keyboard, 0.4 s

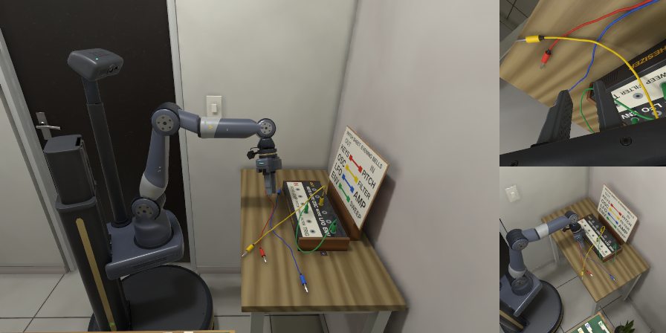R 94 527 835, 13 91 -40, 48 29 83, 26. Base. Camera 696, 1 46 89, 100 -3 0

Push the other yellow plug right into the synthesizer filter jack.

> a24 f13 s32 i2 e36 l7
